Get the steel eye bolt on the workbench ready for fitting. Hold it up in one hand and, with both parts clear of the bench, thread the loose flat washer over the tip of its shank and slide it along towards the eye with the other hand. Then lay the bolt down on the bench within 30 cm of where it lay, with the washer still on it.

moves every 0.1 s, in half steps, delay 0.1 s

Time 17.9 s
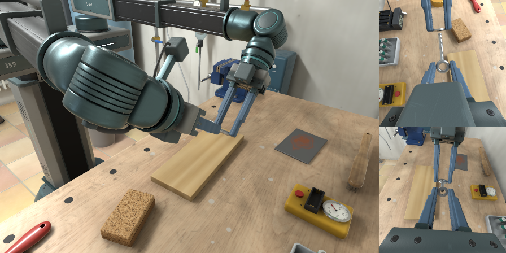C532 R515561346549557566580500440022e466525324 L522572356459574447420499560030e529525407

R506498511498500501500 L498492501498498501500
R506498511 L498490501498500501500
R506500511498500501500
R506500511498500501500 L500492503498500501500
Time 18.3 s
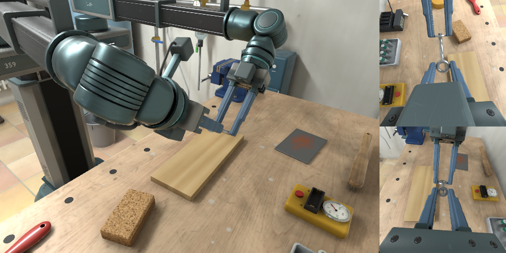C532 R516562348549558565580501440022e468525326 L522571356459573446420499560030e529525408

R506498511498500501500 L500492503
R506498511497500500500 L498490501498500501500
R506500511 L498490501498500501500
R503500510498500501500 L498490501498500501500
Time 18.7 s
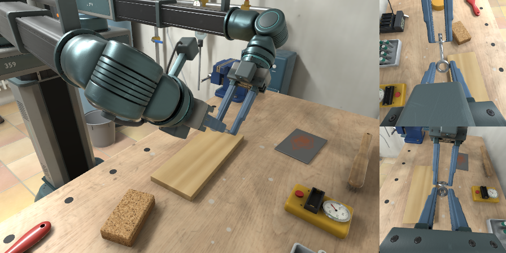C532 R517563350548560564580500440022e469525328 L522571356458572445420499560030e530525408

R504500509498500501500 L500492503498500501500
R506498511498500501500 L498492501497500500500
R506498511498500501500 L498492501497500500500
R506500511498500501500 L498490501498500501500
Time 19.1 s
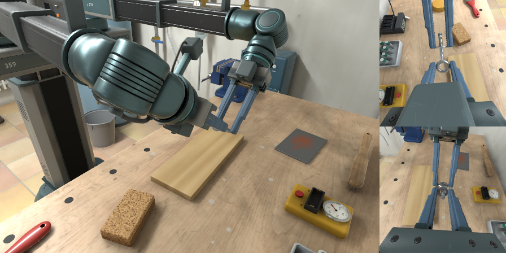C532 R519564351548561563580500440022e470525330 L522570356458571444420499559030e530525409

R506500511498500501500 L500490503498500501500
R506500511498500501500 L500490503498500501500
R504500509498500501500 L498490501498500501500
R504500509498500501500 L498490501498500501500
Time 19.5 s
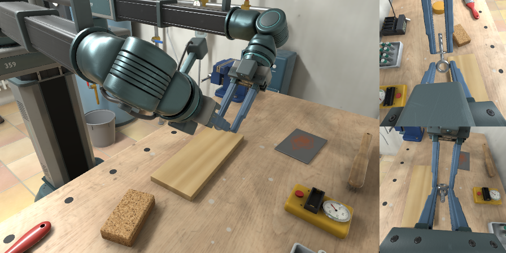C532 R520565353547562563580500440022e472525332 L522569356457570443420499559030e530525409

R504500509498500501500 L498492501498500501500
R506498511498500501500 L500492503498500501500
R504498509 L498492501
hold
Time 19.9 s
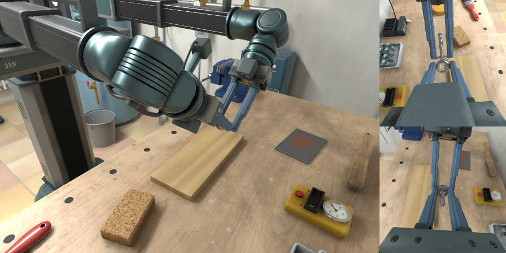C532 R521565355546563562580501440022e474525334 L522569356456569442420499559030e531525410

hold
hold
hold
R498496501500500500514
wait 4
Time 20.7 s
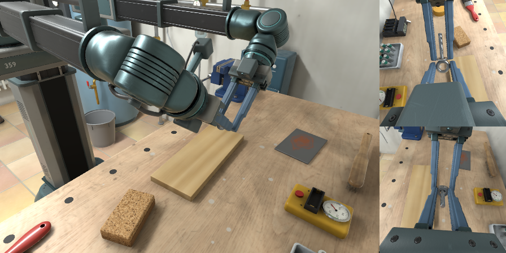C532 R521566355546564562580501440023e474525334 L522568356456568442420499559030e531525410

hold
R498494501
R494492495500500497500 L500496503
R488488487502500496500 L500500503503500498500
R477482475506500495500 L498506501506500495500
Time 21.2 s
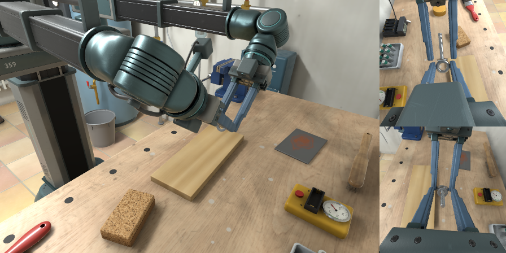C532 R521565355546563562580500440036e473525334 L522568356456568442420499559030e531525410

R468478464508500494500 L498510501508500494500
R462476451510500493500 L500514503510500493500
R462474451510500493500 L506518505513498490500
R473478467508500494500 L528526511520492487500
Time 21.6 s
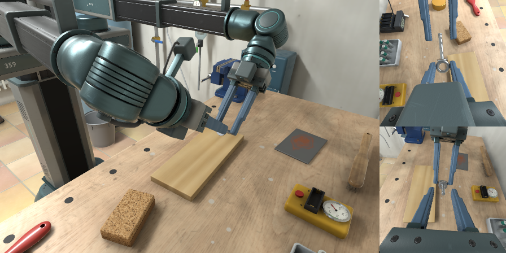C532 R515562347549558565580500440036e467525326 L522571356459573446420499559030e530525408

R489482488506500495500 L551534519527486485500
R500484503505500496500 L563536525529482486500
R500486503505500496500 L563532525529480486500
R498486501503502498500 L563528525528480484500
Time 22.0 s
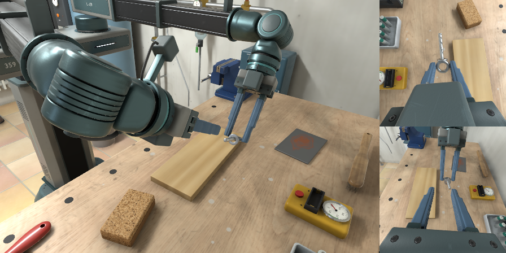C532 R512559343551553568580500440036e463525320 L531579359470585456415497552030e532525404

R498486501503502498500 L562524524527480483500
R500486503503500498500 L553516521523484483500
R500488503503500498500 L539510516516488488500
L520502510510494493500
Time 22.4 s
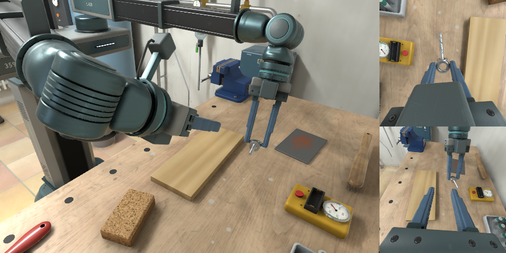C532 R512557343552551569579500439036e463525320 L544585363485594470408498539030e535525400

hold
R498494501
hold
hold
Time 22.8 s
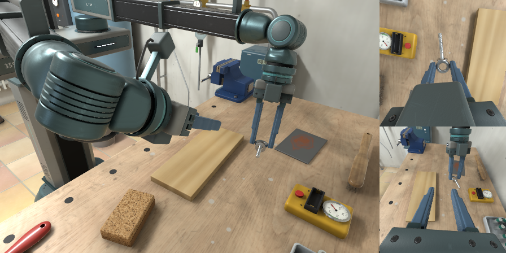C532 R512557343553550569579501439036e462525319 L547586364489596473407500537030e535525399

hold
R498498501 L498498501
R498508501e502514499 L498508501e503514500
R500524503e502530499 L498524501e503530500
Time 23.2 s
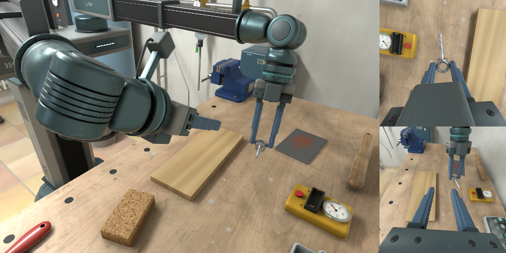C532 R512557343553550569579501439036e462525319 L547586364489596473407500537030e535525399

R500542503e503540500 L500540500e502540496
R500552503e504546502 L501552502e501546494
R498554501e504546502 L500554503e501546494
R498550501e503546500 L498550501e500546497
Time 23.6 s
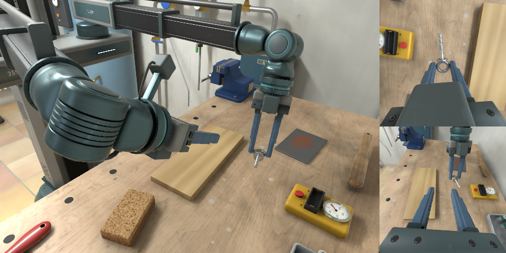C532 R512565343553551568579501439036e462533320 L547594364489596474407500537030e535533398

R497548502e503546500 L498550501e502546499
R500540503e500546497 L498544501e502546503
R500526503e499538496 L498530501e504538505
hold
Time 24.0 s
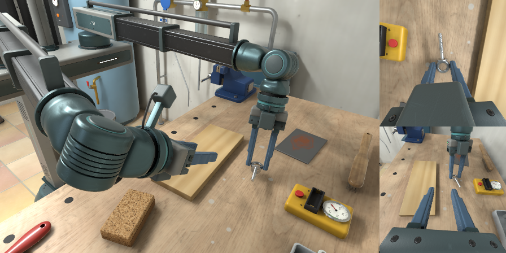C532 R512575343552551568579501439036e462543320 L547604364489596474407500537030e535543398

hold
hold
R498494501
L500494503
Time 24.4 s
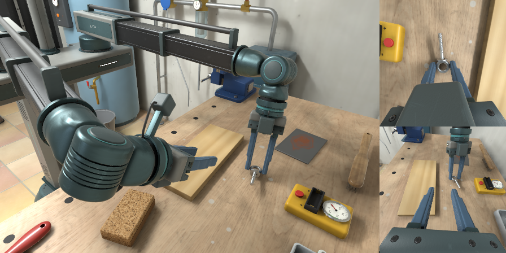C532 R512577343553550569579501439036e462545319 L547606364489596473407500537030e535545399

hold
R498496501 L500496503
R498500501 L498498501
R500502503 L498500501
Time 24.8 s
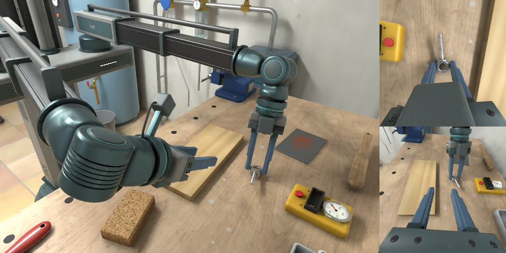C532 R512577343553550569579501439036e462545319 L547606364489596473407500537030e535545399

R500504503 L498502501
R500502503 L500502503
R498504501 L500504503
R498502501 L498502501
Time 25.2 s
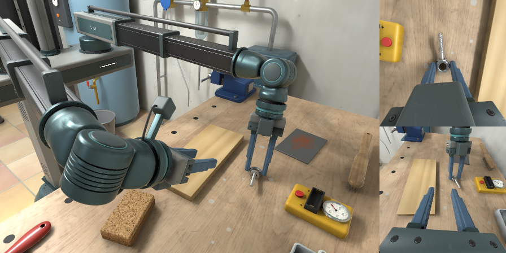C532 R512578343553550569579501439036e462546319 L547607364489596473407500537030e535546399

R498500501 L498500501
R500498503 L498498501
R498494501 L498494501
hold
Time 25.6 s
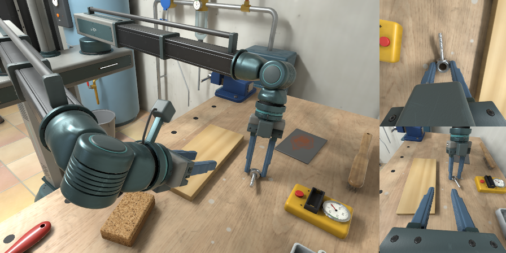C532 R512579343553550569579501439036e462548319 L547608364489596473407500537030e535548399

R498494501
hold
hold
L500496503500500500521
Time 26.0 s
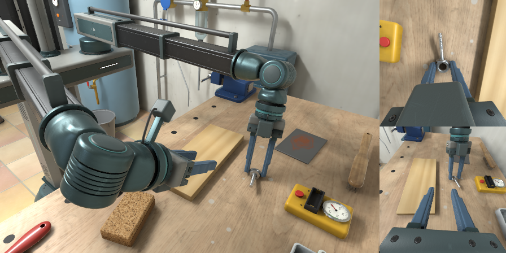C532 R512579343553550569579501439036e462547319 L547608364489596473407500537030e535547399

hold
hold
hold
hold
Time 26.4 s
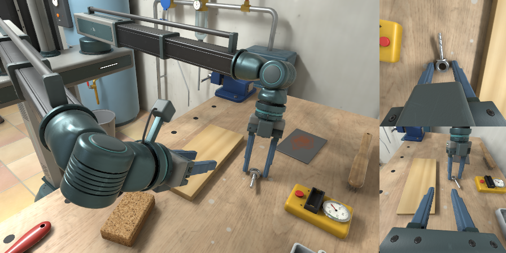C532 R512579343553550569579501439036e462547319 L547608364489596474407499537046e535547399

hold
hold
hold
R500494503 L498492501
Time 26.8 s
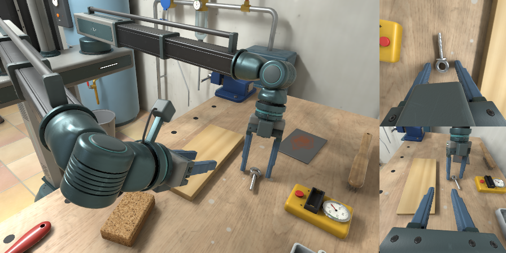C532 R512579343553550569579501439036e462547319 L547608364489596474407499537051e535547399

R500484503e502490499 L498484501e502490499
R498470501e502474499 L498468501e502474499
R498452501e500462497 L498452501e503462500
R498440501e499454496 L498440501e504454502
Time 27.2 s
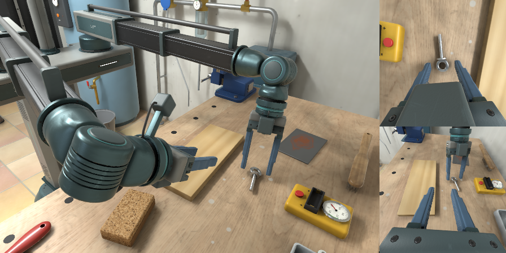C532 R512576343553550569579501439036e462545319 L547604364489596473407499537051e535545399

R500434503e499452496 L500434503e505452506
R498440501e500454497 L500436503e505454504
R498442501e500454497 L501436502e504454502
R498444501e502454499 L498438501e502454499
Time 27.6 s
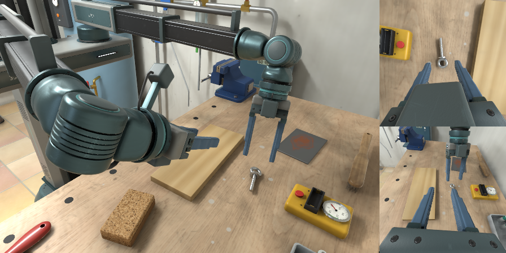C532 R512565343553548569579501439036e462535319 L547594364488595472407499537051e535535400

R500444503e502454499 L498438501e502454499
R500450503e503454500 L498444501e499454496
R500464503e504460502 L498458501e500460493
R498480501e503480500 L498476501e501480494
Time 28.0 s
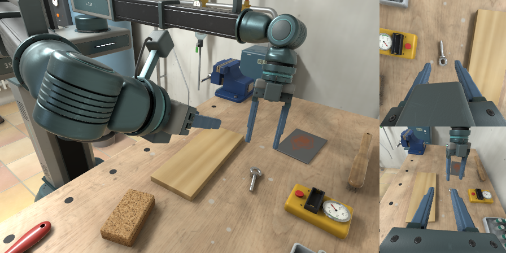C532 R512555343553549569579501439036e462525319 L547584364489596473407499537051e535525399

hold
hold
hold
hold
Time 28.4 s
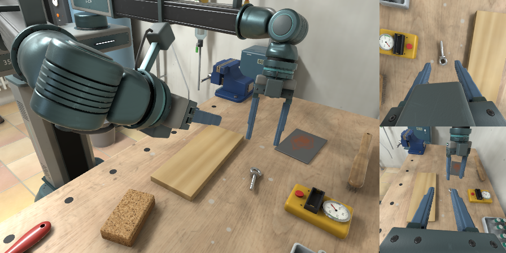C532 R512554343553550569579501439036e462522319 L547583364489596474407499537051e535522399

hold
hold
hold
hold
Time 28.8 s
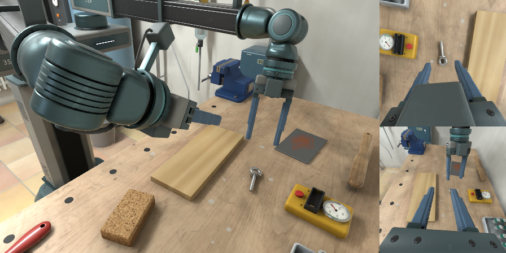C532 R512554343553550569579501439036e462522319 L547583364489596474407499537051e535522399

hold
hold
hold
hold
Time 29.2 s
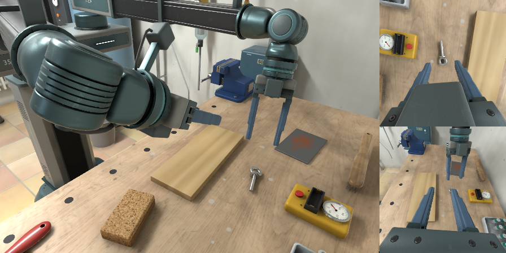C532 R512554343553550569579501439036e462522319 L547583364489596474407499537051e535522399

hold
hold
hold
hold
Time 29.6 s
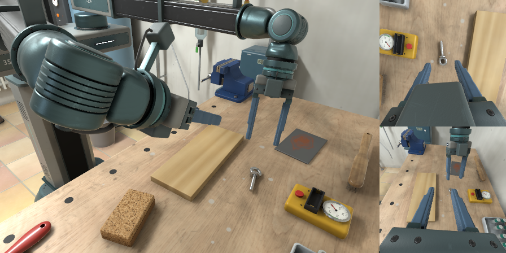C532 R512554343553550569579501439036e462522319 L547583364489596474407499537051e535522399

hold
hold
hold
hold
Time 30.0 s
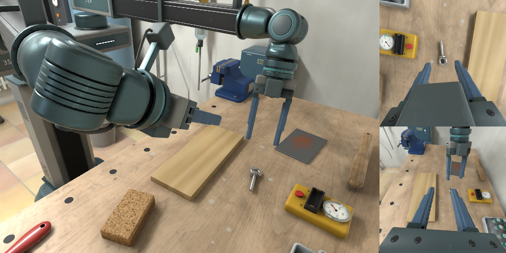C532 R512554343553550569579501439036e462522319 L547583364489596474407499537051e535522399

done
